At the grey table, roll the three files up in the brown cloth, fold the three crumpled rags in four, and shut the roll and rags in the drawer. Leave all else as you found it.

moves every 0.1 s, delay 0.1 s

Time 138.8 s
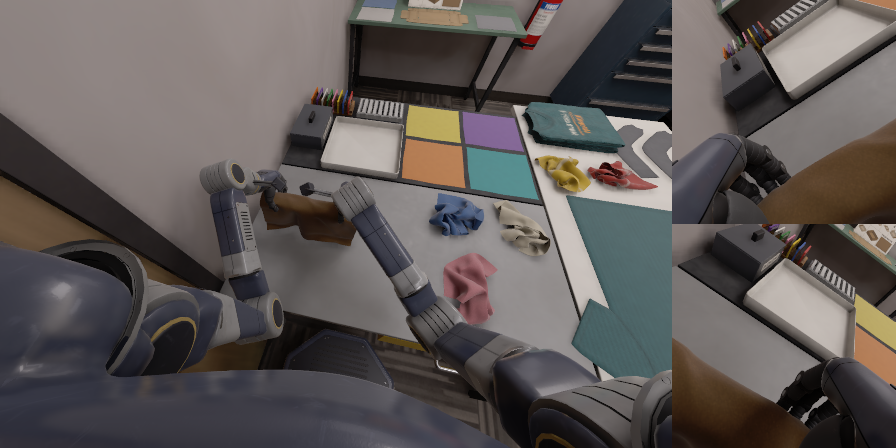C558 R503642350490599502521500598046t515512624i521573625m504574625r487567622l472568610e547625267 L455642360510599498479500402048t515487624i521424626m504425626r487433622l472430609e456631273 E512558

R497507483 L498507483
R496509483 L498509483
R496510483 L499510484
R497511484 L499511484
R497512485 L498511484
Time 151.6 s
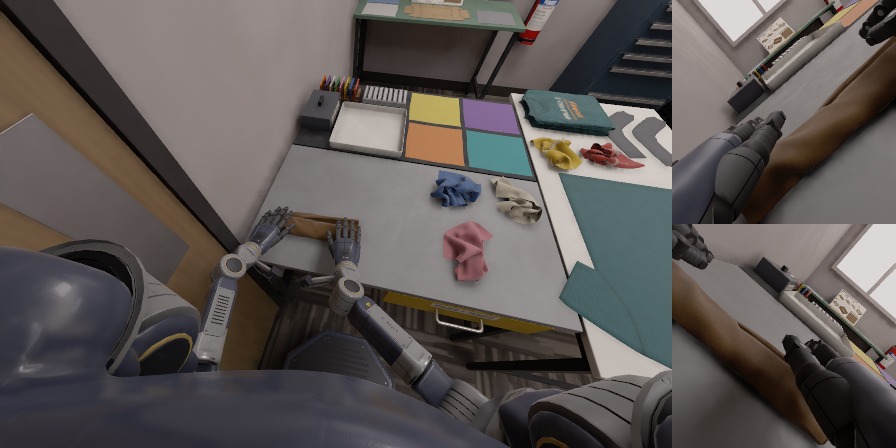C558 R502675332502593537504463593030t556604574i526643596m504653602r482645598l460623585e555633231 L451676344513593535467538413030t556396574i526356597m504347602r482354597l461377585e435626228 E512558

R500507500 L500507500
R500506499 L500506500
R500503499 L501504499t500501500
R500502499 L501502499t501500500
Lt500500501
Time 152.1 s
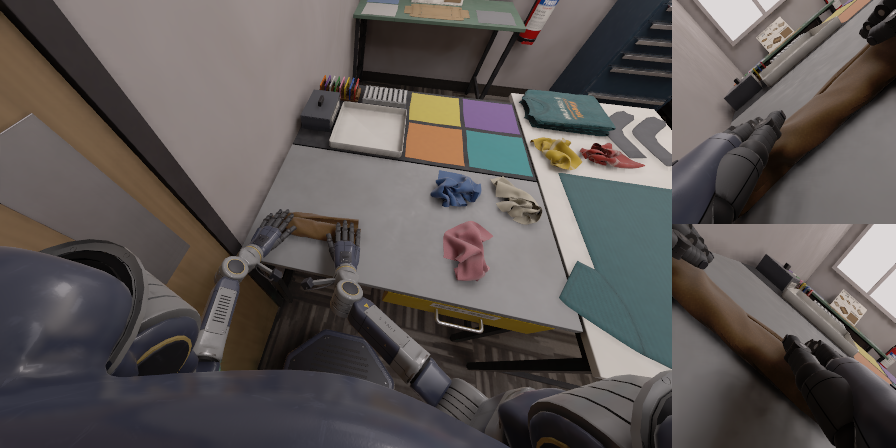C558 R502680332502593538504462593030t556604574i526643596m504653602r482645598l460623585e555633232 L451680344513593535467538413029t556396574i526356597m504347602r482354597l460377585e435626229 E512558

hold
Lt499500500
hold
hold
R501500499 L500500499t498499500
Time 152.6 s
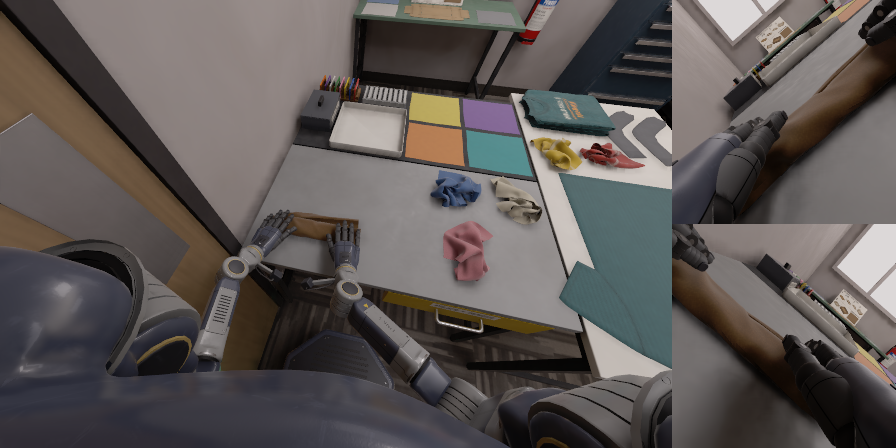C558 R502680332502593538504462593030t556604574i526643596m504653602r482645598l460623585e554633232 L451680344513593535467538413030t557397574i526356597m504347602r482354597l460377585e435626229 E512558

L500501499t499499500
L501502499
L501502499t501500500
L500501499
L500501499t499500500
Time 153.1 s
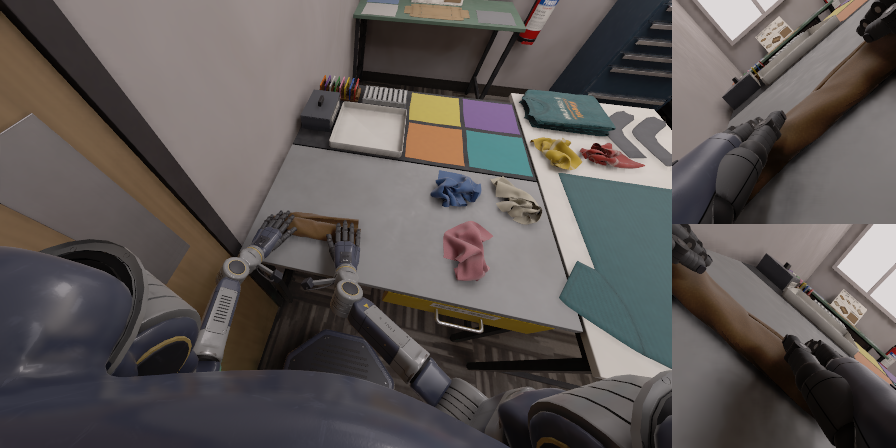C558 R502680332502593538504462593030t556604574i526643596m504653602r482645598l460623585e554633232 L451681344513593535467537413030t556396574i526356597m504347602r482354597l460377585e435626229 E512558

L500501498
L500501498
L500501499t501500500
L500501499
L500501499
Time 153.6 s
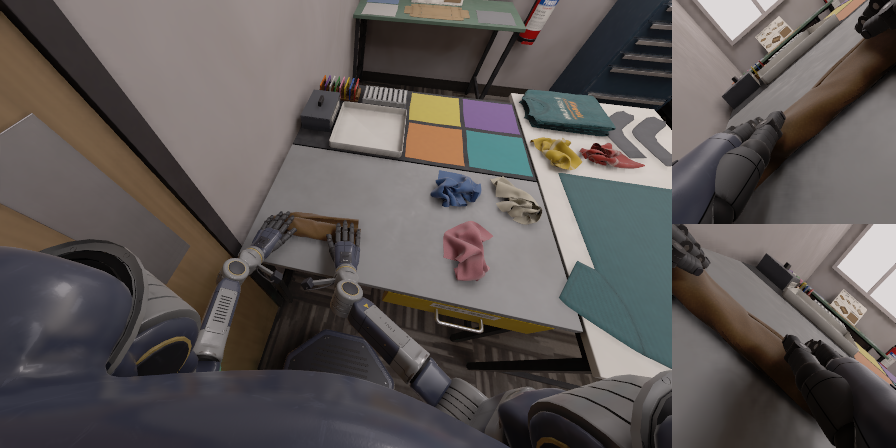C558 R502680332502593538504462593030t556604574i526643596m504653602r482645598l460623585e555633232 L451682344513593535467538413030t556396574i526356597m504347602r482354597l460377585e434626229 E512558

L500501499
hold
L501500499
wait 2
L500499499
R500500499
R500502499 L500500499
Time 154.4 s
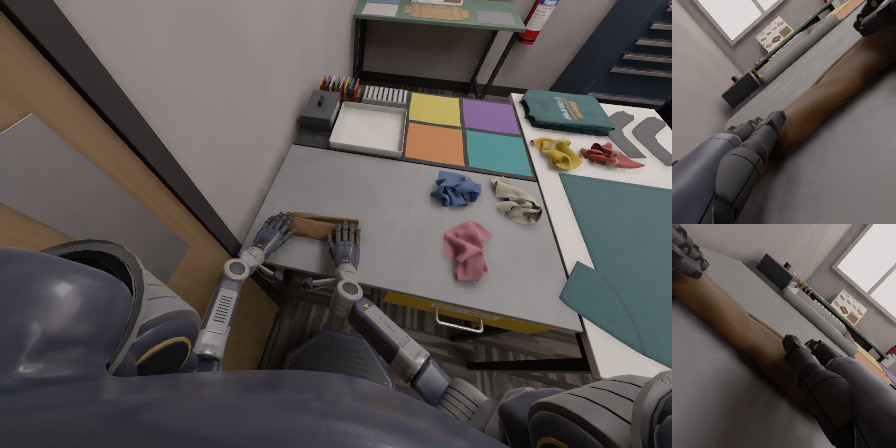C558 R502680332502593538504462593030t556604574i526643596m504653602r482645598l460623585e554633232 L451683344513593535467538413030t556396574i526356597m504347602r482354597l460377585e434626229 E512558

R500503499
R500504500 L500500500
R500504500 L501500500
R500504499 L501501500
R500503499
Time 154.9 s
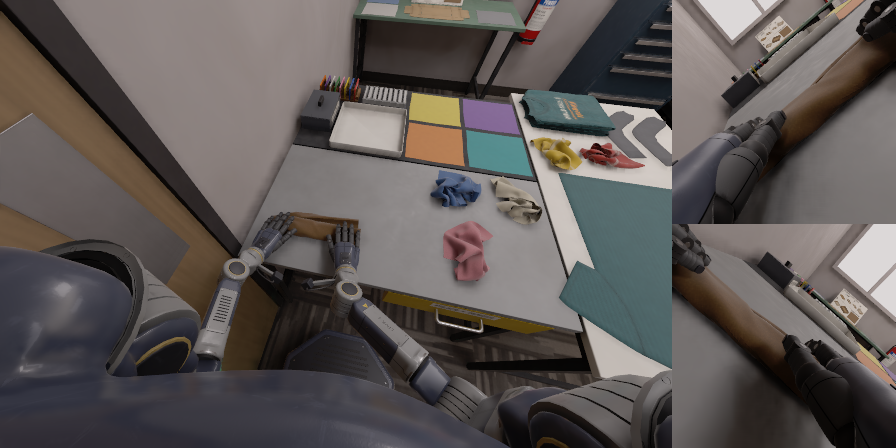C558 R502682333502593538504462593030t556604574i526643596m504653602r482645598l460623585e554633232 L451683344513593535467538413030t556396574i526356597m504347602r482354597l460377585e434627230 E512558

hold
hold
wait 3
R501501499 L500500499
hold
R501502500 L501501500
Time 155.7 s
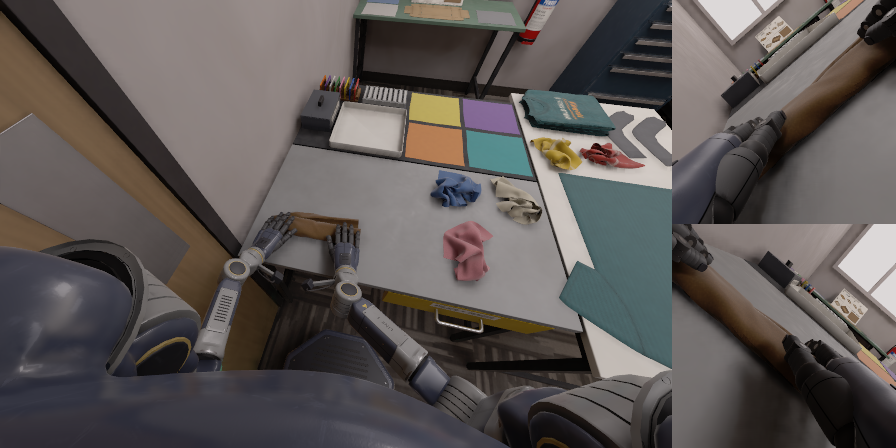C558 R502683333502593538504462593030t556604574i526643596m504653602r482645598l460623585e554633233 L451684344513593535467538413030t556396574i526356597m504347602r482354597l460377585e435627230 E512558

R500503500 L501502500
R500502502 L501502501
R501501503 L501501503
R502501505i501500501 L501501506i500501500
R503501507 L502501507m500501501
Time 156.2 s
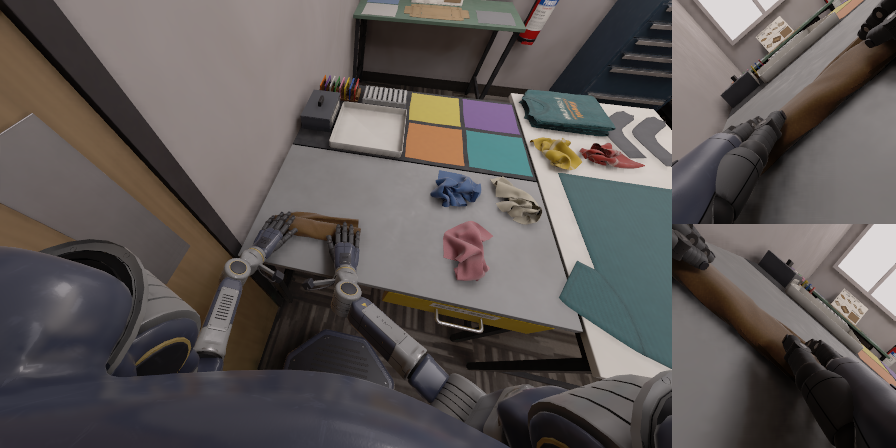C558 R502685334502593538504462592030t556604574i526644596m504653602r482645598l460623585e554633234 L451684345513593536467538413030t556396574i526356596m504346601r482354597l460377585e435627231 E512558

R503500508 L502500508m500500501
R502499508i500499501 L502500508i501501501
R502499508 L502500508
R502499508 L502499508i500500501
R502499508 L502499507
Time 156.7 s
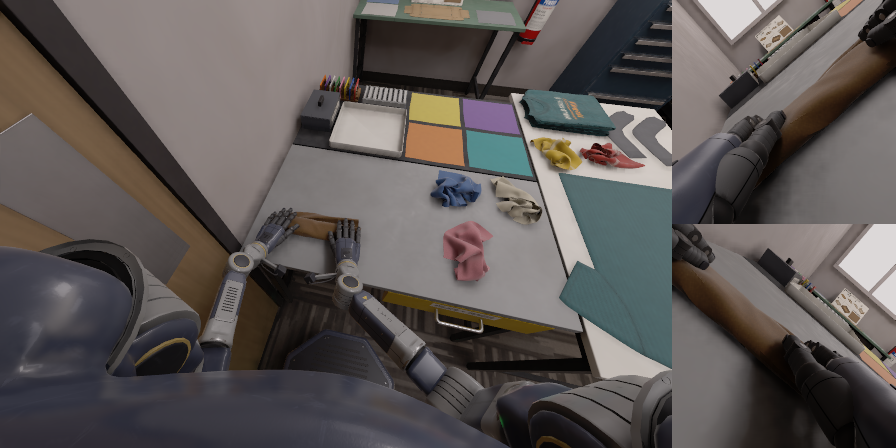C558 R503685338502593537504462593030t556604574i527643597m504653602r482645598l460623585e553633236 L452685350513593535467538413030t556396574i527357597m504346602r482354597l460377585e438629235 E512558

R503500508 L502499508
R503500508 L502499508
R502499508 L503499508
R502499508 L502500508
R502500507 L502500508
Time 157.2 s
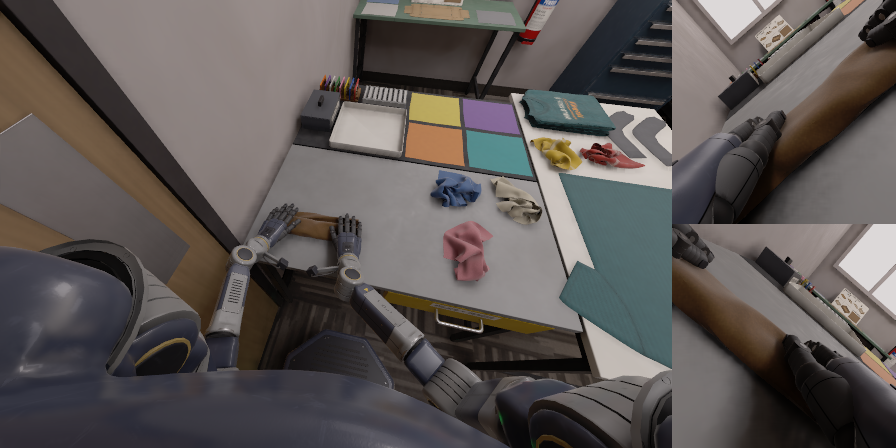C558 R505685343502593538504462593030t556604574i527643597m504653602r482645598l460623585e553633240 L453685355513593535467538413030t556396574i527357597m504346602r482354597l460377585e441631240 E512558

R502500507 L502499508
R502500508 L502499507
R502500506 L502500506
R501499504 L502499504
L500499501
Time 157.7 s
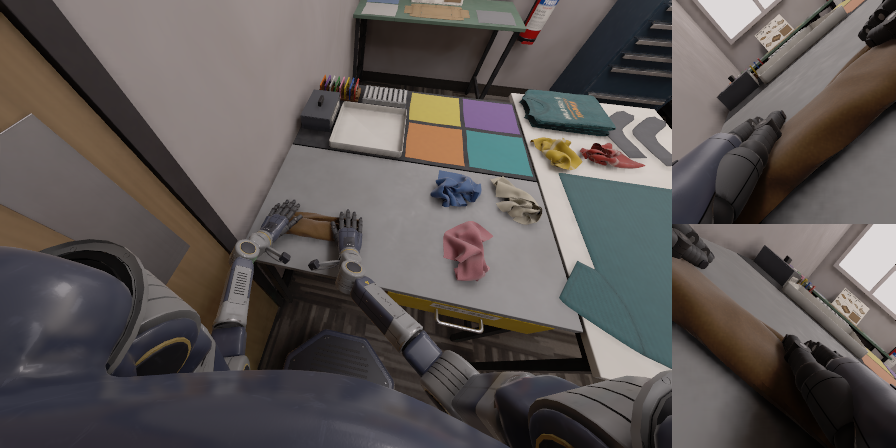C558 R506685348502593538504462593030t556604574i527643597m504653602r482645598l460623585e552633243 L454685359513593535467537413030t556396574i527357597m504346602r482354597l461377585e444632245 E512558

L500499500
hold
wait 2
R501499499501500500500 L500499499501500500500
R501499499502500500500 L500499499502500499500
R500499499504500500500 L501499499504500498500
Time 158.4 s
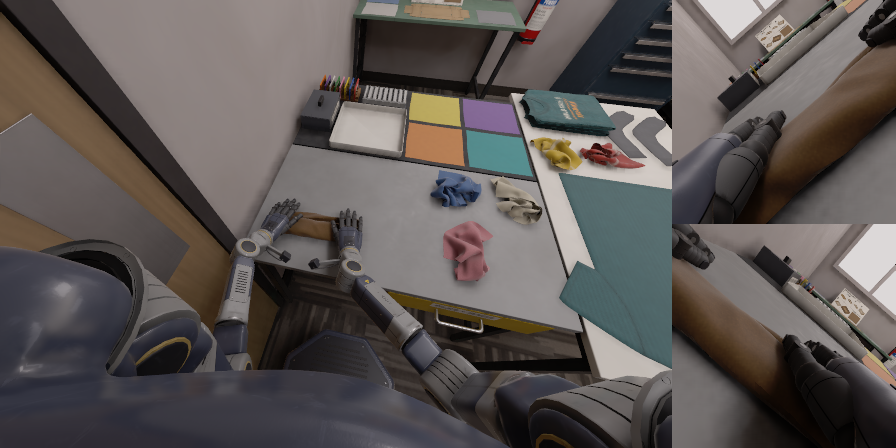C558 R506685348502592538504462592030t556604574i527643597m504653602r482645598l460623585e552633243 L454685360513592536467538413030t556396574i527357597m504346602r482354597l460377585e445632245 E512558

R500499499505500500500 L500499499505500498500
R500499499505500500500 L500499499505500499500
R500499499505500500500 L500499499505500499500
R500499499504500500500 L501499499504500498500
R500499499503500500500 L500499499
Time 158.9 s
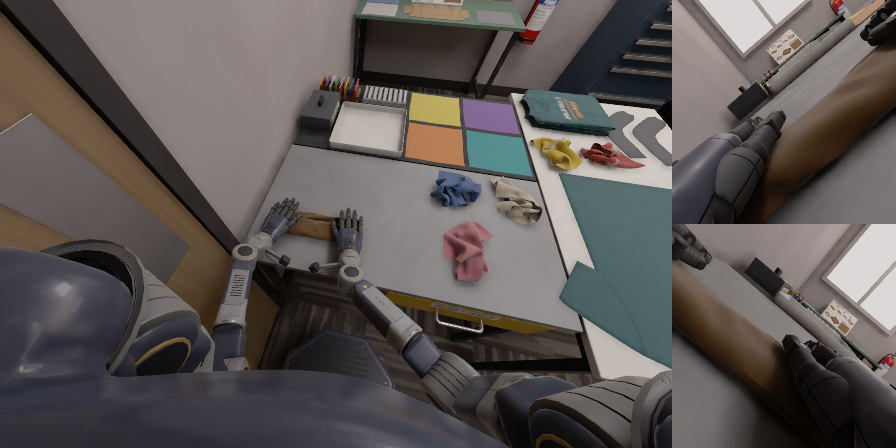C558 R506685349502589546504454589030t556604574i527643597m504653602r482645598l460623585e552633242 L454684360516589543468546417030t556396574i527357597m504346602r482354597l460377585e444632243 E512558

L500499499501500500500
hold
hold
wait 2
R501500499 L500500499
R501501499 L500501499
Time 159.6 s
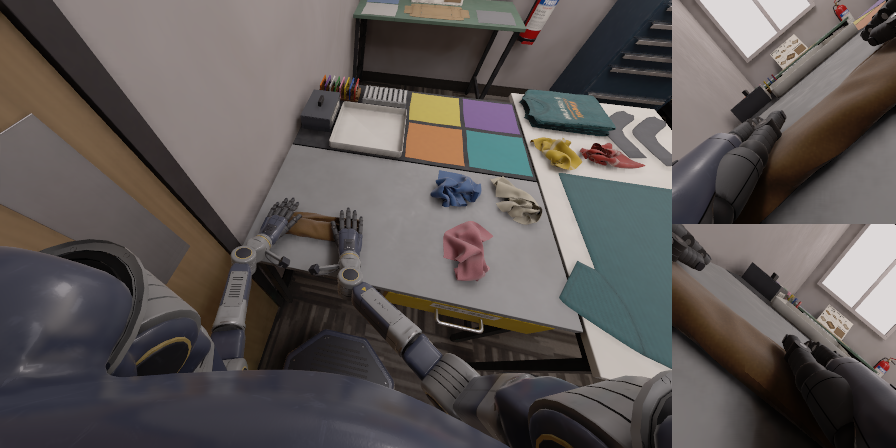C558 R506684349502588548504452588030t556604574i527643597m504653602r482645598l460623585e552633242 L454684360517588545469548418030t556396574i527357597m504346602r482354597l460377585e444632243 E512558

R501503499 L501502500
R500503500 L501503500
R500502500 L500503499
R500502499 L500503499
R501503499 L500504499
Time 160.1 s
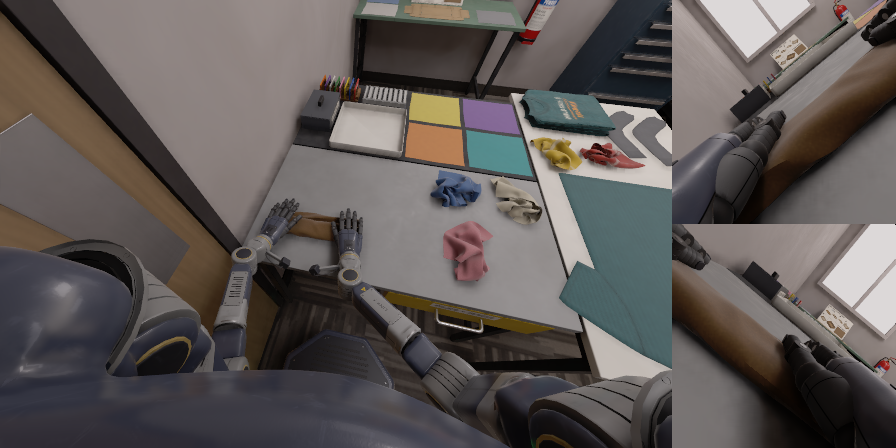C558 R506686349502588548504452588030t556604574i527643597m504653602r482645598l460623585e552633242 L454686360517588545469548418030t556396574i527357597m504346602r482354597l460377585e444632244 E512558

R500499499 L500499499
Rt500500501
hold
Rt499500501
R501500499
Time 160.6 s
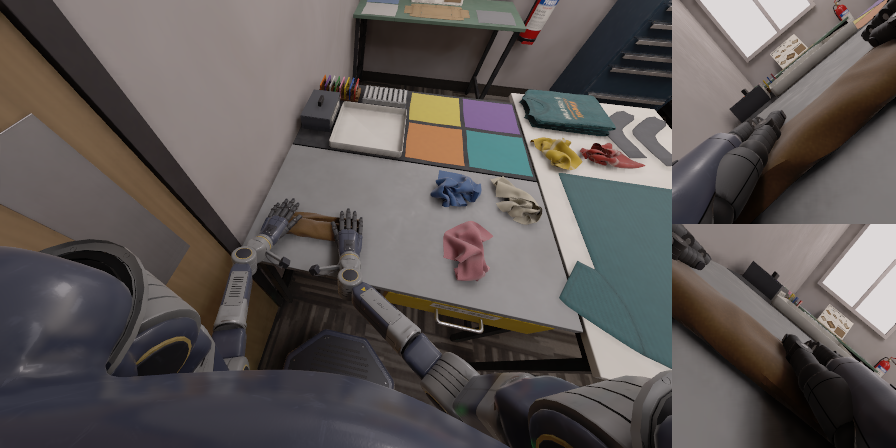C558 R506686349502588548504452588030t556604574i527643597m504653602r482645598l460623585e552633242 L454685360517588545469548418030t556396574i527357597m504346602r482354597l460377585e444632244 E512558

Rt499500501
Lt500501501
hold
Rt500500501 L501501500t500501500
R501501500501500500500t501499500
R501501501t499500500 L501502501501500500500
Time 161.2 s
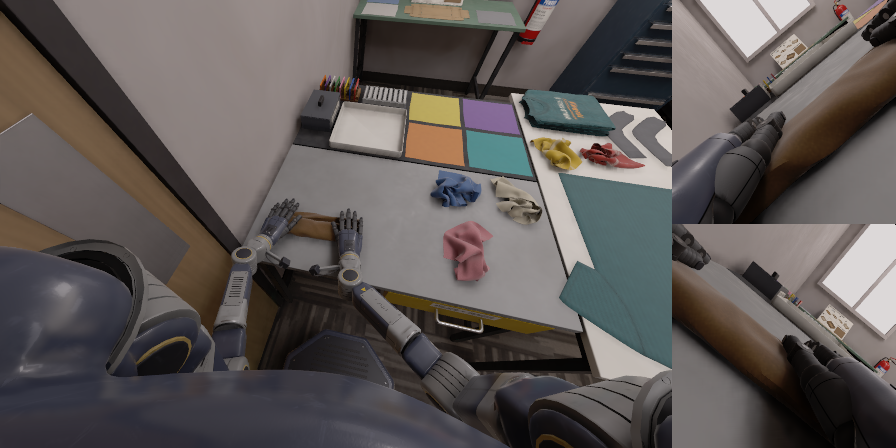C558 R506686349502588548504452588030t556604575i527643597m504653602r482645598l460623585e552633242 L454686360517588545469548418030t555396575i527357597m504346602r482354597l460377585e444632244 E512558

R501501503t495502500 L501502502t500499500
R502501505t493502501 L502502504t500500501
R502500506t498501501 L502502506
R502500506t501499501 L501502507
R502501507t503499500 L501502507
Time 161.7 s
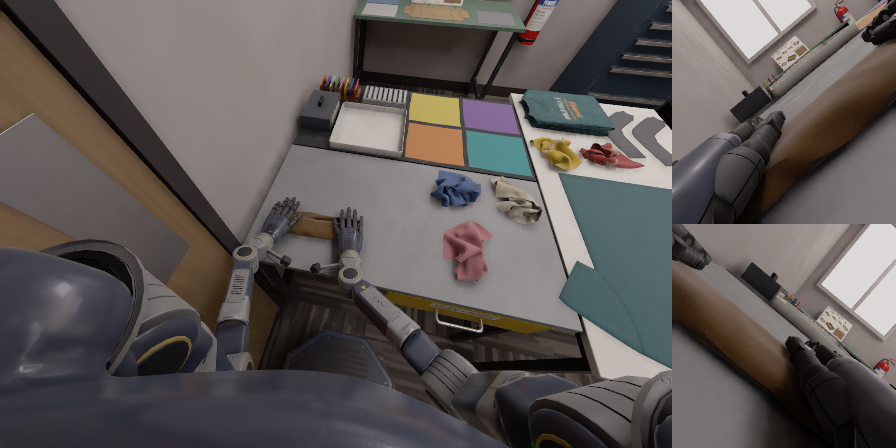C558 R506686351502587549504451587028t553605574i527643597m504653602r482645598l460623585e552633244 L455686363518587546469549418030t555396574i527357597m504346602r482354597l460377585e446632246 E512558

R502501507 L501502506
R502500507 L502502507
R502500507t502499501 L502502507
R502501507t502499501 L502502507
R502501507t500499501 L502502507t501500500
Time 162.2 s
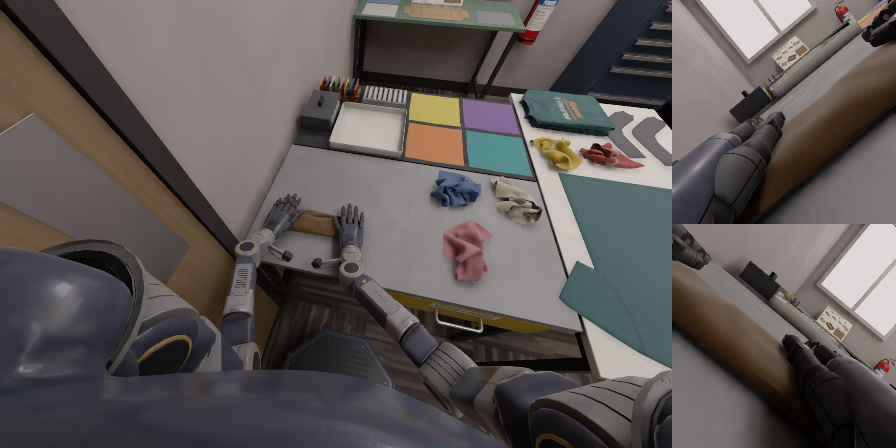C558 R507686355502587549504451587030t556604574i527643597m504653602r482645598l460623585e551632247 L456686366518587546469549418030t555396575i527357597m504346602r482354597l460377585e448633250 E512558

R502501507 L501502507
R502501506 L501502507
R502501506 L501502507
R502501507 L502502507t499500500
R502501507 L502502506
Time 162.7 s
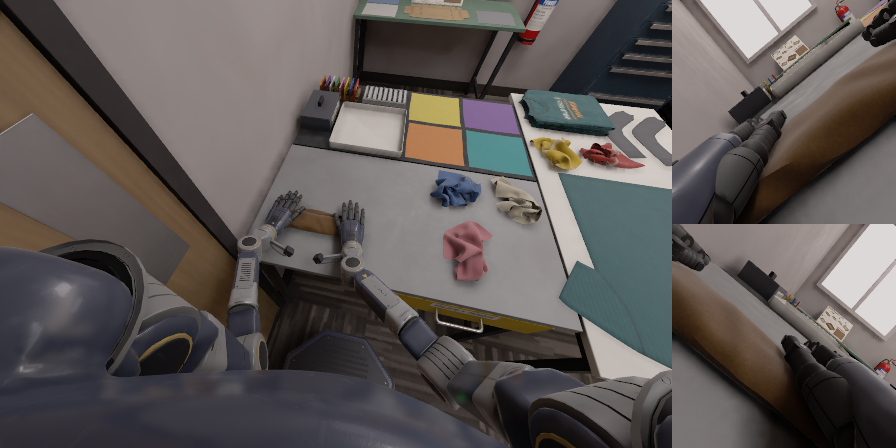C558 R508686359502587549504451587030t556603575i527643597m504653602r482645598l460623585e551632250 L457686370518587546469549418030t556396574i527357597m504346602r482354597l460377585e451633255 E512558

R502501507t500501500 L502502506
R502501505 L501502506
R502502504 L501502504
Rt498501500 L501502502
hold
